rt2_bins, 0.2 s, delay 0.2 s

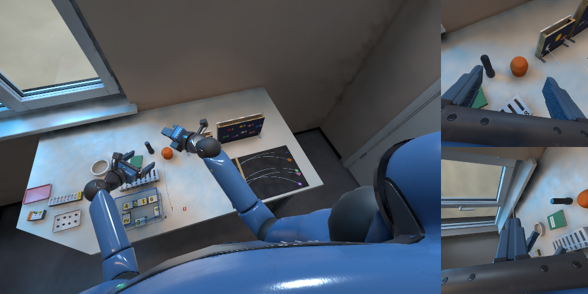R 584 57 310, 74 58 -33, -8 -41 -91, 0. L 579 194 168, 69 -51 -51, -67 -72 -17, 94. Base. Head -16 57. Camera 97 -19 893, 52 -15 -84, -28 -96 0

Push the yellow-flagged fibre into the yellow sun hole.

0 132 122 106 123 129 131 255 128 128 128 128 128 128 0 128 128 128 128 128
